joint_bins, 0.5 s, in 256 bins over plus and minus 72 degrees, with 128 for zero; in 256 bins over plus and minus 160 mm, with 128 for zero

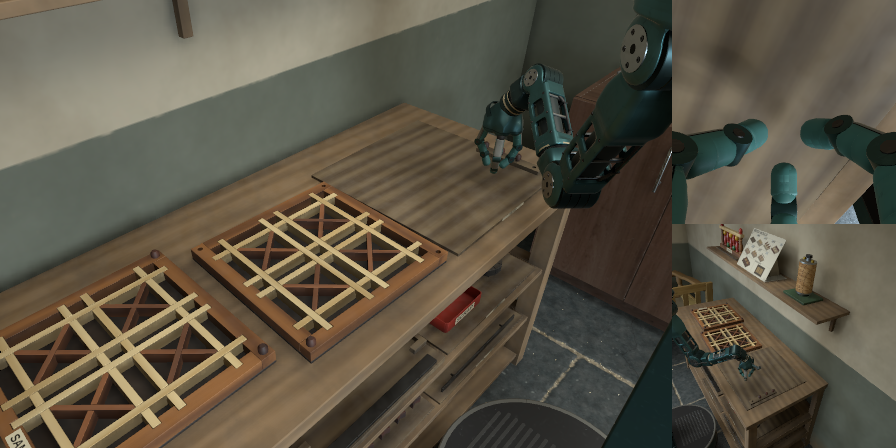R joints 44 20 101 26 -90 146, 431 -274 82, 0 1 -100, -100 4 0, 27, tips 0 -21 152, 19 11 152, -19 11 152. Torso joints 679. Base. Camera -98 803 745, 57 -56 -60, -70 -71 0

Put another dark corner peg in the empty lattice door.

140 151 87 123 150 129 46 128 128 128 128 128 128 128 128 128 128 128 128 128
